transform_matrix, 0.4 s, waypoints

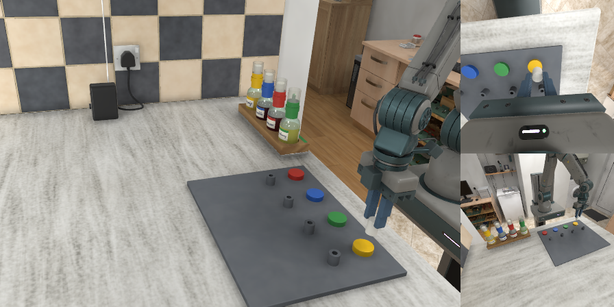R 431 151 100, 1 0 -100, 0 100 0, 22. Camera 961 712 603, -32 -82 -47, -94 33 6
matrix: -1.000 -0.004 0.009 0.431 -0.004 1.000 -0.002 0.151 -0.009 -0.002 -1.000 0.100; gripper: 0.022

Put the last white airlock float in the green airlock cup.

matrix: -1.000 -0.004 0.006 0.417 -0.004 1.000 -0.005 0.013 -0.006 -0.005 -1.000 0.157; gripper: 0.000
